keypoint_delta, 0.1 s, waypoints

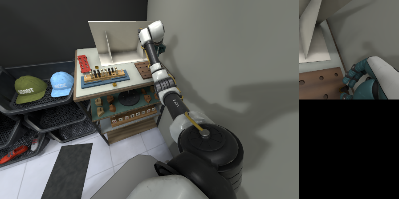R 79 355 719, 1 100 5, 38 -5 93, 17, tips 15 31 125, 24 63 126, 6 63 125, -10 41 66, -22 39 59. Base. Head -46 45. Camera 456, 7 76 64, 100 -9 0

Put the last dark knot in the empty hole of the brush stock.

R525526513498501499506499505t500500500i500500500m500500500r500500500l500500500 B500500500 E505500
